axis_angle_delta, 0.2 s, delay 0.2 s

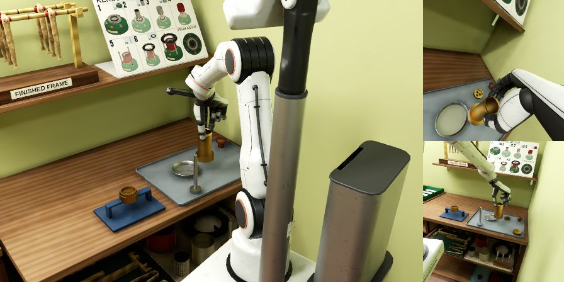R 562 -391 171, 1 -2 -100, 43 -90 2, 44, tips 22 34 176, 34 100 178, 8 98 178, -14 60 80, -31 60 73. Base. Camera -371 759 923, 54 -69 -47, -78 -62 2

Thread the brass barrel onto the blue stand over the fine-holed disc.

position: 1.4 9.8 3.4; rotation: 0.05 -0.01 1.00 10.2; gripper: 2.9; thumb: 0.1 1.9 -0.4; index: -0.1 -0.9 -0.2; middle: 0.0 -1.0 -0.3; ring: 0.0 0.0 0.0; little: 0.1 0.0 0.0
base: 0.0 0.0 0.0
